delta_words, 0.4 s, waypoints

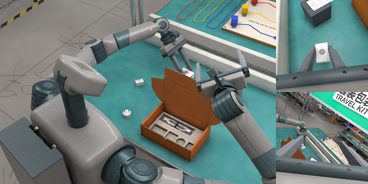R 225 832 966, 7 19 98, 93 -37 1, 128. L 170 1243 1373, 46 78 -43, -68 0 -73, 45. Base. Camera 1317, -4 71 71, 100 5 0

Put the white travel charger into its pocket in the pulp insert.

R left 1 tipaway 0 L left 152 up 35 near 72 ccw 2 close 11 B500500500
